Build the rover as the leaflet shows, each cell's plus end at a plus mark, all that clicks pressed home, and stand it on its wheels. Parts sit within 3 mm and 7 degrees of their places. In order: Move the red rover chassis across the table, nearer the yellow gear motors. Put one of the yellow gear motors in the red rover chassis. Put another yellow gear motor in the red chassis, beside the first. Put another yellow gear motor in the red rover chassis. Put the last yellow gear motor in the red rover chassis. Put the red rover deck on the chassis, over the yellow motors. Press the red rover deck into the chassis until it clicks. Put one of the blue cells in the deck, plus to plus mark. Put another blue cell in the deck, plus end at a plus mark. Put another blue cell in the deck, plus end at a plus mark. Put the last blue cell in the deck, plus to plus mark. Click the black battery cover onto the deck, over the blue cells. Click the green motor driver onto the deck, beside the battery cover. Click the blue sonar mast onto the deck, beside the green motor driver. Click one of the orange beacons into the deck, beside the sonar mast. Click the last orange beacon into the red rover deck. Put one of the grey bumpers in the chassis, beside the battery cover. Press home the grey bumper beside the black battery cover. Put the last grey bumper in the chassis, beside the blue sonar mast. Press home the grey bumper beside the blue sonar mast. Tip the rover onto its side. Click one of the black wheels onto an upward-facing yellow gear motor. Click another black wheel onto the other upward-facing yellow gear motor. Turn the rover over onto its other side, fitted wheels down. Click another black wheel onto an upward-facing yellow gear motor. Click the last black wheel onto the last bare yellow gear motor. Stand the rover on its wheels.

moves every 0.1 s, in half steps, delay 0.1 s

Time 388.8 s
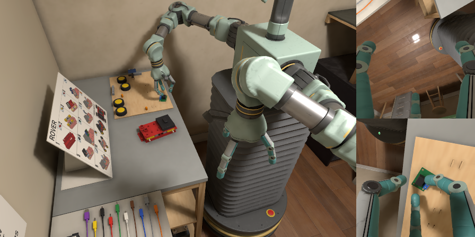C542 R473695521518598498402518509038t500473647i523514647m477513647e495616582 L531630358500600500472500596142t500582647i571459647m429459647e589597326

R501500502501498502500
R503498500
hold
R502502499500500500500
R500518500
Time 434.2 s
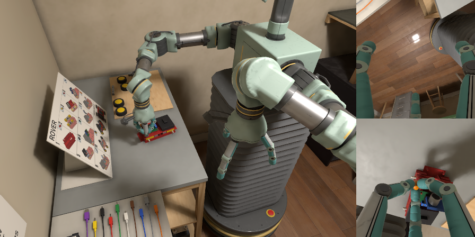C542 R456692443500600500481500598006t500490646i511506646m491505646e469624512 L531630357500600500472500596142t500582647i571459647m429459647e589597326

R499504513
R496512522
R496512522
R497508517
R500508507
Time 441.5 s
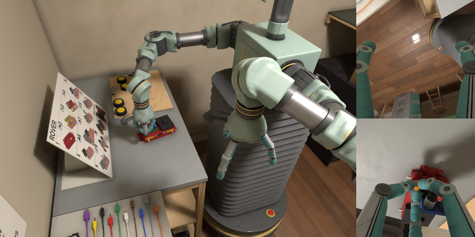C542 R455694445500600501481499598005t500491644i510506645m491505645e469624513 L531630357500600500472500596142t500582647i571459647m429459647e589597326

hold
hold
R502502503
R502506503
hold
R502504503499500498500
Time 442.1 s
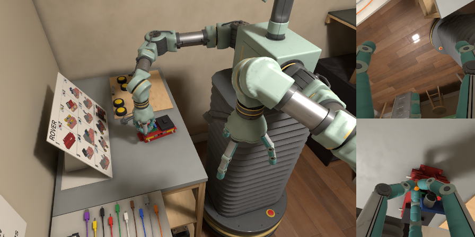C542 R455695445500600501481499598005t500491644i510506645m491505645e469624513 L531630357500600500472500596142t500582647i571459647m429459647e589597326

R501506502
R501512502
R501510502500500500500
hold
hold
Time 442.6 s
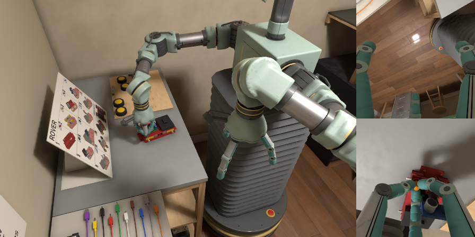C542 R455696445500600501481499598005t500491644i510506645m491505645e469625513 L531630357500600500472500596142t500582647i571459647m429459647e589597326

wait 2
R502504503
R502512503
R501516502
R501520502
R502526503
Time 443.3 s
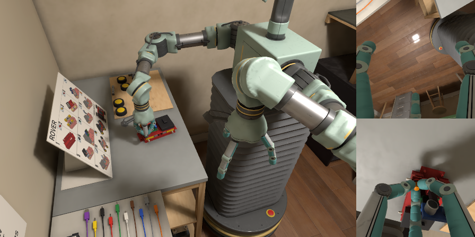C542 R455697445500600501481499598005t500491644i510507645m491505645e469626513 L532630357500600500472500596142t500582647i571459647m429459647e589597326

R502532503
hold
hold
hold
R502520503
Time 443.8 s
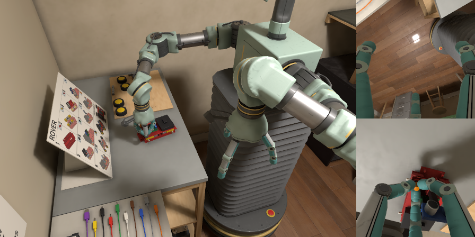C542 R455697445499600501481499598005t500491644i510507645m491505645e470626512 L532630358500600500472500596142t500582647i571459647m429459647e588597326

R502510503
R502498503
R502490503
R502488503
hold
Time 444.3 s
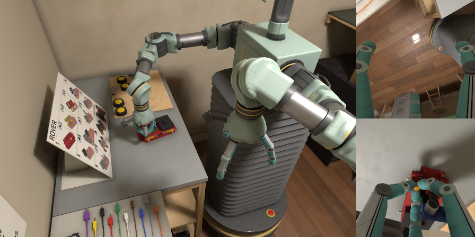C542 R455697445501600501481499598005t500491644i510507645m491505645e469625513 L531631357500600500472500596142t500582647i571459647m429459647e589597326

R502490503
hold
hold
hold
R501490502
R501482502
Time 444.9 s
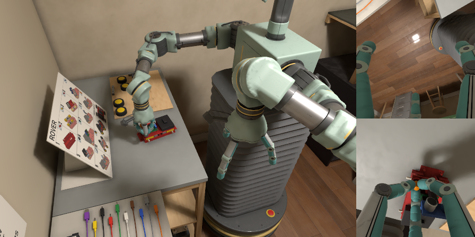C542 R455696445500600501481499598005t500491644i510506645m491505645e469625513 L531630357500600500472500596142t500582647i571459647m429459647e589597326

hold
hold
R502494503
hold
hold
hold
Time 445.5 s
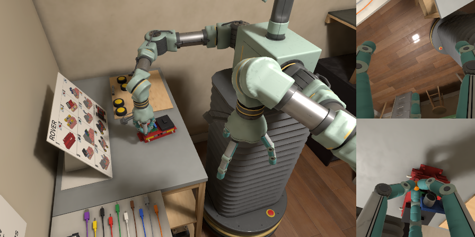C542 R455694445500600501481499598005t500491644i510506645m491505645e469623513 L531630357500600500472500596142t500582647i571459647m429459647e589597326

R501502502
R501504502
R501506502
R502504503
R502508503500500503500
R502512503
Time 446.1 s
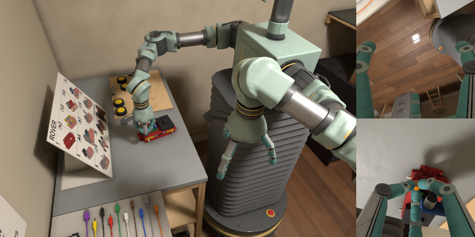C542 R455695445500600501481499598005t500491644i510506645m491505645e469624513 L531630357500600500472500596142t500582647i571459647m429459647e589597326

hold
R501506502500500500500
hold
hold
hold
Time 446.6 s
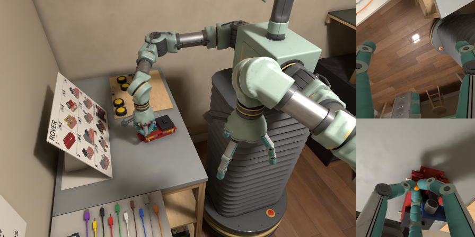C542 R455697445500600501481499598005t500491644i510506645m491505645e469625513 L531630357500600500472500596142t500582647i571459647m429459647e589597326

R502504503
R502510503
R502518503
R502524503
R502530503
R501536504
R501538504
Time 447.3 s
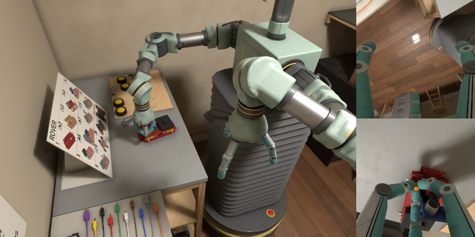C542 R455697445499600501481499598005t500491644i510507645m491505645e470626513 L532630358500600500472500596142t500582647i571459647m429459647e589597326

hold
hold
hold
R502524503
R502512503
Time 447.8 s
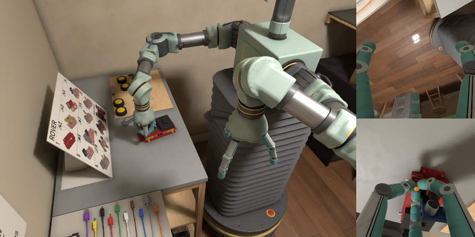C542 R455697445499600501481499598005t500491644i510506645m491505644e470626512 L532630358500600500472500596142t500582647i571459647m429459647e588597326

R502500503
R502490503
R502488503
hold
R502490503
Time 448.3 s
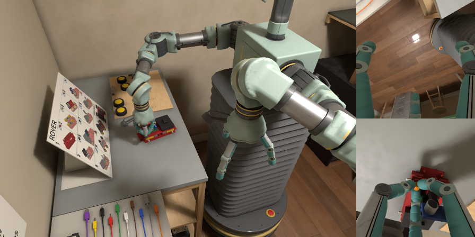C542 R455697445500600501481499598005t500491644i510507645m491505645e469625512 L531631357500600500472500596142t500582647i571459647m429459647e589597326

hold
hold
hold
R501490502
R501482502
hold
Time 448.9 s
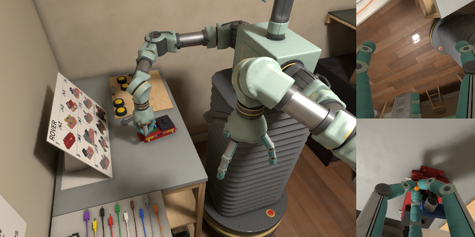C542 R455695445500600501481499598005t500491644i510506645m491505645e469624513 L531630357500600500472500596142t500582647i571459647m429459647e589597326

R502488503
hold
hold
hold
R501502502
R501504502
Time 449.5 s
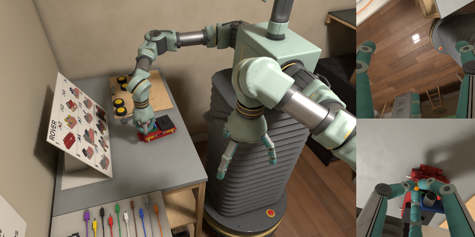C542 R455694445500600501481499598005t500491644i510506645m491505645e469623513 L531630357500600500472500596142t500582647i571459647m429459647e589597326

hold
R502504503
R502508503
R502512503
R501512502
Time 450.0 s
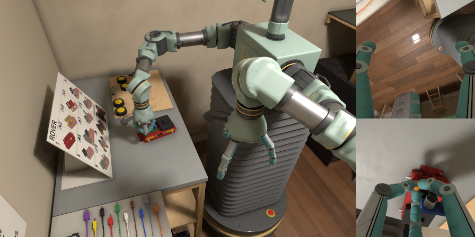C542 R455695445500600501481499598005t500491644i510506645m491505645e469624513 L531630357500600500472500596142t500582647i571459647m429459647e589597326

R501506502
hold
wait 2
R502504503
R502512503
R501518502
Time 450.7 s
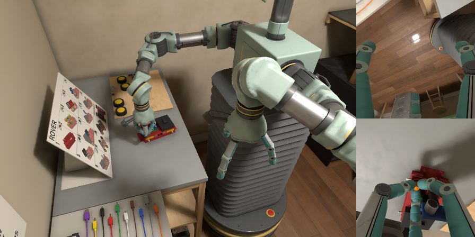C542 R455697445500600501481499598005t500491644i510506645m491505645e469625513 L531630357500600500472500596142t500582647i571459647m429459647e589597326

R501524502
R501530502500500500500
R502536503
R501538504
hold
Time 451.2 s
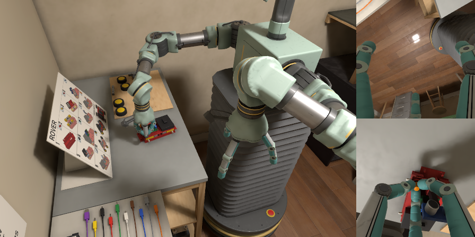C542 R455697445499600501482499598005t500491644i510507645m491505645e469625512 L532630358500600500472500596142t500582647i571459647m429459647e589597326

hold
hold
R502524503
R502512503
R502500503
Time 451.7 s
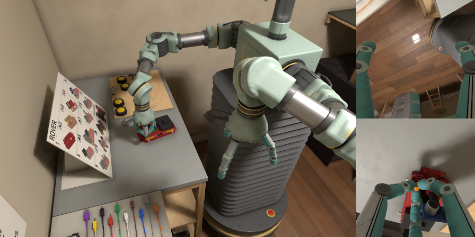C542 R455697445499600501482499598005t500491644i510507645m491505644e469625512 L532630357500600500472500596142t500582647i571459647m429459647e588597326

R502490503
R502488503
hold
R502490503
hold
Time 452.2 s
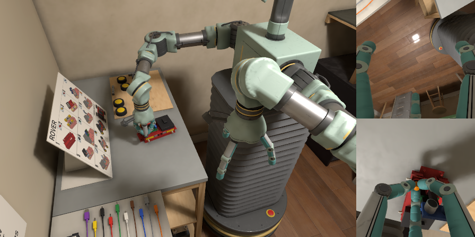C542 R455696445499600501481499598005t500491644i510507645m491505645e469624513 L531630357500600500472500596142t500582647i571459647m429459647e589597326

hold
hold
R501490502
R501482502
hold
hold
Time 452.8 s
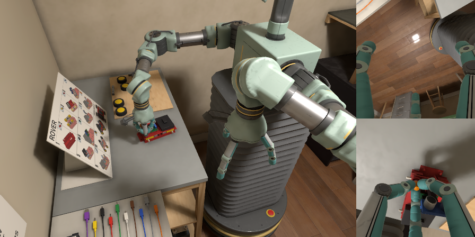C542 R455694445499600501481499598005t500491644i510507645m491505645e469623513 L531630357500600500472500596142t500582647i571459647m429459647e589597326

R502494503
hold
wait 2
R501502502
R501506502
hold
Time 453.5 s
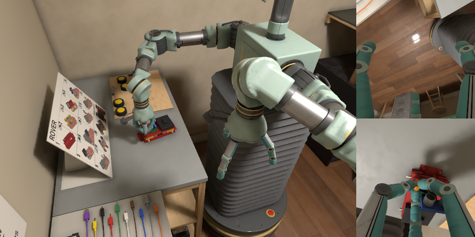C542 R455694445499600501481499598005t500491644i510507645m491505645e469623513 L531630357500600500472500596142t500582647i571459647m429459647e589597326

R502504503
R502506503
R502512503
R502512503
hold
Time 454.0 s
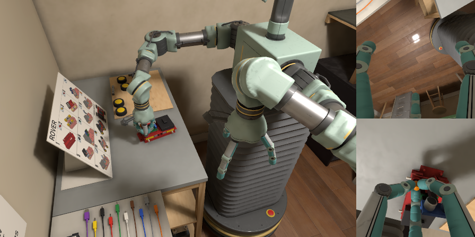C542 R455696445500600501481499598005t500491644i510507645m491505645e469624513 L531630357500600500472500596142t500582647i571459647m429459647e589597326

hold
R501498502
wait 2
Rt500514492i481489487m519489487
Rt500501500i499500500m501500500
Rt500499500i501501500m499501500
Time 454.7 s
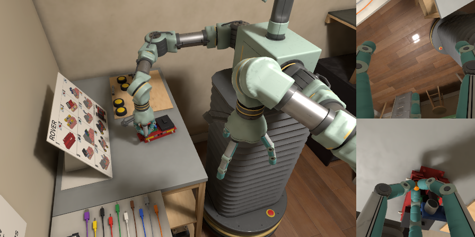C542 R455697445499600501481499598007t500490645i511507646m491506646e469625513 L531630357500600500472500596142t500582647i571459647m429459647e589597326

Rt500499500
Rt500500499
hold
hold
hold
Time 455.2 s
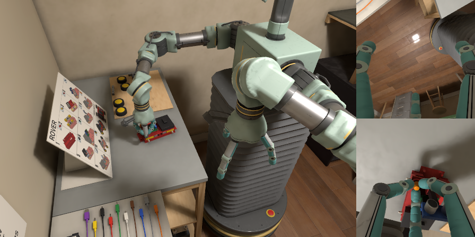C542 R455697445499600501481499598010t500488645i512508646m489507646e469625513 L531630357500600500472500596142t500582647i571459647m429459647e589597326

R501494502m501499499
R501492502t500499501i499499500
Rt500504498i492495496m508495496
Rt500510495i485491491m514492492
R502494503t500512493i484490489m516491490
R502496503i485491491m515492491
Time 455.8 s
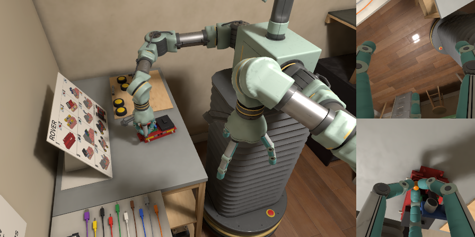C542 R455696445499600501481499598007t500489645i511506645m491505645e469624513 L531630357500600500472500596142t500582647i571459647m429459647e589597326

Rt500511494
Ri485492491
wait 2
R501500502t500520488i474485480m525486481
R501504502t500519488i475486481m524486481
Rt500507497i491495495m509495495
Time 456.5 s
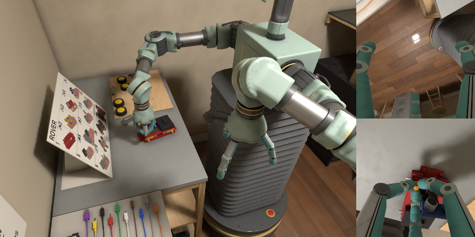C542 R455696445499600501481499598005t500490644i511506645m491505644e469624513 L531630357500600500472500596142t500582647i571459647m429459647e589597326

Rt500499500i501500500m499501500
Rt500497500i502501500m498501500
Rt500497500i502501500m498501500
hold
hold
